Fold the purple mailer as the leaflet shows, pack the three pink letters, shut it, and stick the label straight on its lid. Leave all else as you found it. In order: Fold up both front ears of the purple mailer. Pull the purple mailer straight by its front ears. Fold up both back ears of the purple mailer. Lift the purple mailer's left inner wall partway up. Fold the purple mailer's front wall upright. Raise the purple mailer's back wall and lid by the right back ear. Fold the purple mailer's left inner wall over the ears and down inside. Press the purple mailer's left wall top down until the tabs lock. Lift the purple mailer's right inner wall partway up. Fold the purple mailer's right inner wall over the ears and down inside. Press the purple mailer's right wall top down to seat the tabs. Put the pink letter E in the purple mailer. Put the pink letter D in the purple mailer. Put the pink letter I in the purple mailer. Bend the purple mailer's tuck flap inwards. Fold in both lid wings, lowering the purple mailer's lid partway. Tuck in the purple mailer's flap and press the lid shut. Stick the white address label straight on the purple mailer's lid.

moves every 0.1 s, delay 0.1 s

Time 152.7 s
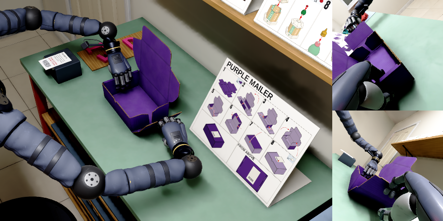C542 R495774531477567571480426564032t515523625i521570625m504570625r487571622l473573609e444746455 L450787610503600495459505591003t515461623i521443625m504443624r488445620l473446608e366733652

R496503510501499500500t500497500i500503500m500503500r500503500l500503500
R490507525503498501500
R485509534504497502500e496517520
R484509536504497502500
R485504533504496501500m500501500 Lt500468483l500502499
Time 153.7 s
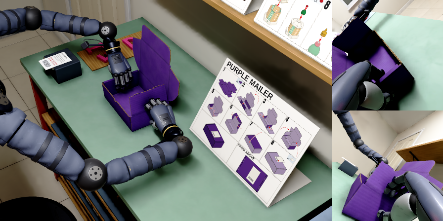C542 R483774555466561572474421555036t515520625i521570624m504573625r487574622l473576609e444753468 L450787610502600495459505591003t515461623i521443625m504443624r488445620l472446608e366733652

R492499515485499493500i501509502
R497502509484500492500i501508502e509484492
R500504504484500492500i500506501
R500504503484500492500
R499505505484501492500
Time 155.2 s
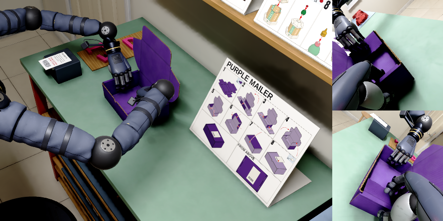C542 R478778563495599510456489589038t515520625i521573625m505574626r487574622l473576609e455734471 L450787610503600495459505591003t515461623i521443625m504443624r488445620l472446608e366733652

R501505500496500498500t500505500i500496501r500495500l500495500
R500510500491499496500
R500514500489498495500t500505500i500495500r500495500l500495500
R500515500489498494500t500505500i500501500r500499500l500495500
R501515500489499495500t501507498i500495499m500497499r500499500
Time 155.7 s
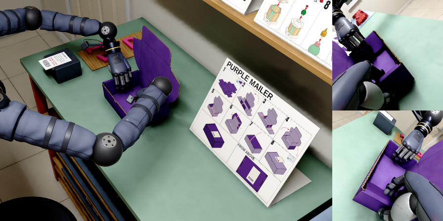C542 R478781563500600499455501589032t515525625i521570626m505573626r487569622l473571609e456732474 L450787610503600495459505591003t515461623i521443625m504443624r488445620l472446608e366733652

R502514500491499496500r500499500
R502511498496498498500t501505499i500493499m500497499l500498500
R502506498502498502500t500505499r500499500 Lm500505498l502502499
R503503496506498504500t500506499i500495499m500498500r500499500
R504503496507498504500t500507498i500494499r500498500
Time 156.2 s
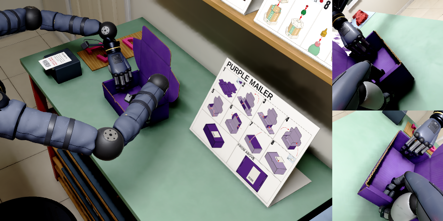C542 R479786562505599491452510587023t515530623i521567625m505570625r487568622l473566609e456733476 L450787610503600495459505591003t515461623i522443625m504443624r488445620l473446608e366733652

R504502496507498504500t500507498i500492498m500498499l500499500
R504502495508499505500t500508498i499491498m500497499r500497499
R504502495507500504500t500508498i499489497
Rt500508498r501496499
R503501498501500501500t500508498i500487497m500496499
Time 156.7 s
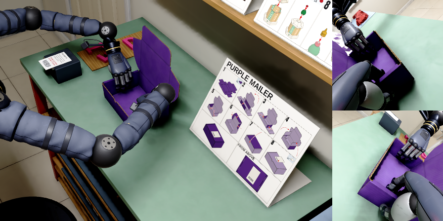C542 R479786561498600503450496586020t515533623i521568626m505569625r487568622l473565609e455736474 L450787610503600495459505591003t515461623i522443625m504443624r488445620l473446608e366733652

Rt500510498i500486497
Rt500511497i500485496m500495499l500499500
Rt500513496i499484495m500494498r500495499
Rt501514495i499483495l500498500
Rt501515495m500494498r500495498 Ll500502500
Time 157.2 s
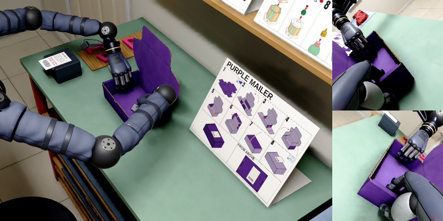C542 R479786561497600504450495586019t515534623i521567626m504568625r488567622l473564609e455736474 L450787610503600495459505591003t515461623i522443625m504443624r488445620l473446608e366733652

hold
Rt501517494i500482494m500494498
Rt501518494i500481494m500493498
Rt501519493
Rt501520493i499481494
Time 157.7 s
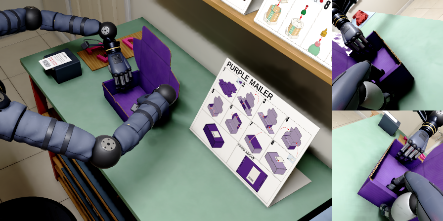C542 R479786561497600504450495586017t515534623i521566626m504567624r487566621l473563609e455736474 L450787610503600495459505591003t515461623i522443625m504443624r488445620l472446609e366733652

Rt501521492m500494498l499499500
Rt501521492i499482493m500494498r500497499
Rt501521491i499481493m500494498l500498500
Rt501522491m500494498r500497500
Rt502521491i499485494r500499500l500498500
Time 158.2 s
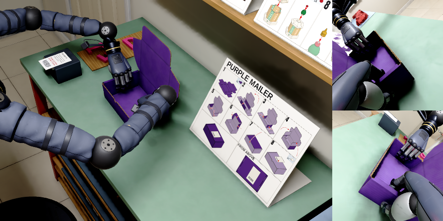C542 R480786560497600504450495587004t515540622i522558624m504560623r488562620l472562609e454736473 L450787610503600495459505591003t515461623i521443625m504443624r488445620l472446609e366733652

Rt502522490i498483493m500496499r500499500l500498500
Rt502524489i498482493m500495499r500499500l500498500
Rt502525488
Rt503527487i499481492m500494498r500498500l500498500 L499507500t499481493i499515494m500503499r500502499l501501500
Rt503529486i499480491m500493497 L499503500t500498500i500501500m500501500r500501500l500501500
Rt504530485i500479491r500498500l501498499 L499500500t500501500i500499500m500499500r500499500l500499500
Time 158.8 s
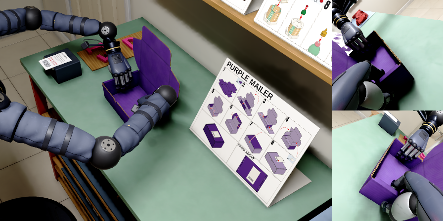C542 R480786560497600504450495586004t514540622i518558624m504559623r487560620l472560609e454736473 L450787610502600496459505591004t515462624i522442625m504443624r488445620l472446609e366733652

L499499500t500502500i500497500m500497500r500497500l500498500
Rt505531484i500478490m501492497r501497499l501497499 L500493500t500503499i500497499m500496499r500495500l500495500
R499501500t502532483r501497499l499499500 L500481500t499507500i500494500m500493500r500493501l500494500
L500472500t499507500i499495500m500495501r500494501l500490500
Ri497477489m501492496r500497499l500498500 L500469500i499497500r500496501l500491500
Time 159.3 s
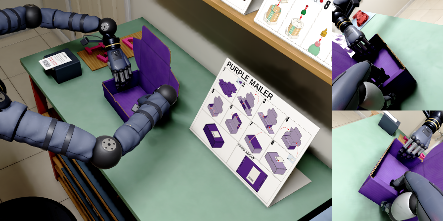C542 R480786560497600504450495586003t516540623i522558625m504559624r488559621l472559609e455736473 L450779610502600495459505591019t515469624i522435625m504436624r488437621l473439609e366730653

L500475500m500499501r500497501
L500488500
Rl501497499
Lt500500501
hold
R500502500t501526488i497482492m500493497 L499498499499497499500t500508501i500491501m500491500r500491500l500491500
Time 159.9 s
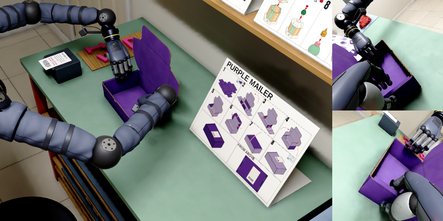C542 R480786561497600504450495586003t516540623i522557625m505558623r488559621l473559609e455736473 L450773610502600495459505591022t515472624i521435625m504435625r488434622l473433609e366727654

R500503500t500519492i498485494m500495498r500498500l501498500 L497494496498491498500t500511500i500489501m500489500r500489500l500489500e488496507
R500505500t499515494i499487495m500496498r500499500l501499500 L495490494498486497500i500491500l500491500
R500506500t499512496i500489496m500497499 L494489493497485497500
R500507500t499511496 L494490493497485497500
Rt500510497i500490496m500498499 L495489493497485497500
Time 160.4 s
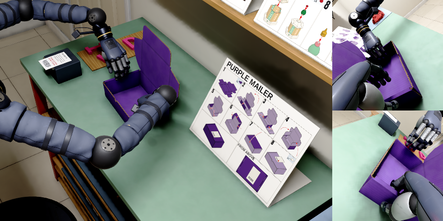C542 R480786561497600505450495586004t515539623i520558625m504558624r488559621l473558609e454736473 L447767607509599492439511579044t515482624i521424625m504424625r488423622l473421609e357725658

Rt500509497 L495489493497485497500
Ri500491497 L496491493497485497500
Rt500509497i499492497 L496491493497485497500
Rt500508497m500499499 L496492492497486497500
L497493491497487497500
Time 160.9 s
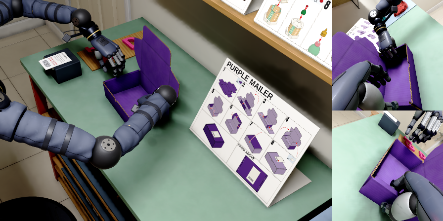C542 R480786561497600505450495586005t515538623i521558625m504558623r488559621l473558609e454736473 L445762603516598491422518560044t515483624i521424625m504424625r488423622l473421609e351724661

L498494491497488497500
Ri500493498 L500495489498487497500
L501496485498484496500
Rt500509498 L503498480498483495500
L505501478499483494500
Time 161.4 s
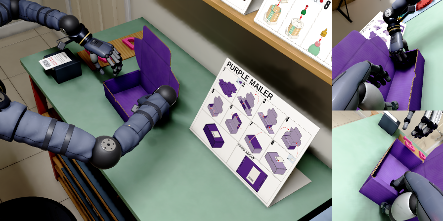C542 R480786561497600505450495586005t515538623i521558625m504559623r488558621l473558609e454736473 L444759597526596492411527536044t515483624i521424625m504424625r488423622l473421609e349726661

L507503477499484493500e519523486
L509505476500485493500
L510506476500486494500
L509505476500486494500
L509505476500485494500
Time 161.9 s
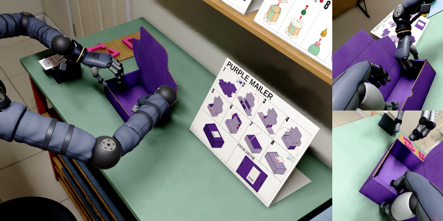C542 R480786561497600505450495586005t515538623i521558625m504559623r488558621l473558609e454736473 L449761583539592501408539507044t515483624i521424625m504424625r488423622l473421609e362742649

Rl499500500 L510506475500485493500
L510506475501485493500
L509506475501486494500e525519464
L509506476500486494500e524516463
L510506476500486494500e522515462
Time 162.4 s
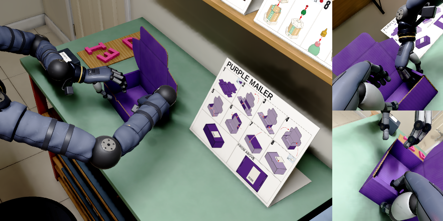C542 R480786561497600505450495586005t515538624i521558625m504559623r488558621l472558609e454736473 L454763571548587512414549484044t515483624i521424625m504424625r488423622l473421609e373753633

L511508474500488495500
L513511472500491496500
L516515470501494497500
L518518467501497498500e514505464
L516516473e511502473
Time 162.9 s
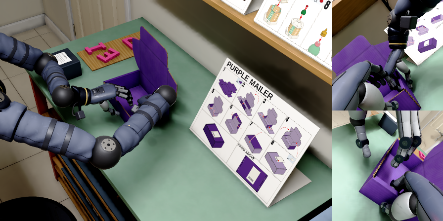C542 R480786561497600505450495586005t515538624i521558625m504559623r488558621l472558609e454736473 L461769555552583521423556469044t515483624i521424625m504424625r488423622l473421609e383760612

L509509487e505500487
hold
Rr500499499l500499500 L500500501
hold
L501502501
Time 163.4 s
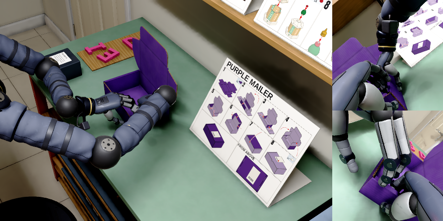C542 R480786561497600505450495586005t515538624i521558625m504559623r488558620l472558609e454736473 L464772550552583521423556469044t515483624i521424625m504424625r488423622l473421609e386761605

L500505504499501501500
Rl501498499 L499509505499502501500
L499511503500501500500
L500513501
L500513501
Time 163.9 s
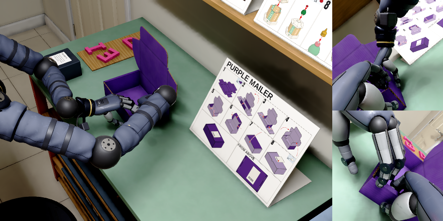C542 R480786561497600505450495586005t515538624i521558625m504559623r488558620l473558609e454736473 L463776551553583520423556470044t515483624i521424625m504423625r488423622l473421609e384762606

Rt501508497l500499500 L500514502
L501517503
L502520504
L502522505m500506502
L503524505m501508502
